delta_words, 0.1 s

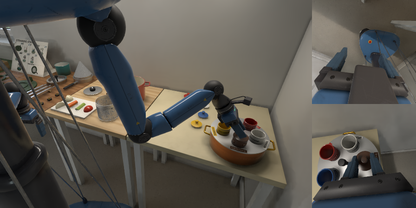R 360 484 558, 61 77 -20, -32 0 -95, 35. L -587 564 636, 0 100 0, 100 0 -5, 94. Base. Camera 627, 0 53 85, 100 -1 0

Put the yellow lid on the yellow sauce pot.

R left 7 up 18 away 12 tipaway 0 B500500500
